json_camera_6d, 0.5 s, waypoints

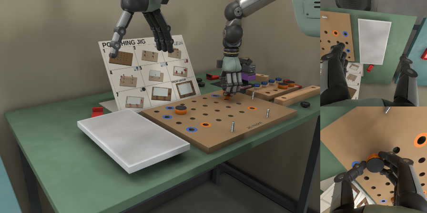R 284 -68 1144, 0 93 36, 29 35 -89, 37, tips 0 -25 144, 23 19 145, 0 30 147, -23 19 145. L -47 -143 666, 0 94 35, -80 21 -57, 126, tips 0 76 145, 23 -74 147, 0 -74 147, -23 -74 147. Base. Camera 405, 0 -93 -36
{"right": {"position": [0.284, -0.068, 1.144], "rotation": [0.957, -0.108, 0.270, 0.291, 0.347, -0.892], "gripper": 0.037, "thumb": [0.000, -0.025, 0.144], "index": [0.023, 0.019, 0.145], "middle": [0.000, 0.030, 0.147], "ring": [-0.023, 0.019, 0.145]}, "left": {"position": [-0.047, -0.143, 0.666], "rotation": [0.606, 0.281, -0.744, -0.795, 0.212, -0.568], "gripper": 0.126, "thumb": [0.000, 0.076, 0.145], "index": [0.023, -0.074, 0.147], "middle": [0.000, -0.074, 0.147], "ring": [-0.023, -0.074, 0.147]}, "base": [0.000, 0.000, 0.000]}

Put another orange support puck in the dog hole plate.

{"right": {"position": [0.283, -0.063, 1.146], "rotation": [0.957, -0.108, 0.270, 0.291, 0.348, -0.891], "gripper": 0.022, "thumb": [0.000, -0.008, 0.138], "index": [0.023, 0.014, 0.143], "middle": [0.000, 0.009, 0.141], "ring": [-0.023, 0.015, 0.144]}, "left": {"position": [-0.046, -0.143, 0.666], "rotation": [0.606, 0.281, -0.744, -0.795, 0.212, -0.568], "gripper": 0.126, "thumb": [0.000, 0.076, 0.145], "index": [0.023, -0.074, 0.147], "middle": [0.000, -0.074, 0.147], "ring": [-0.023, -0.074, 0.147]}, "base": [0.000, 0.000, 0.000]}
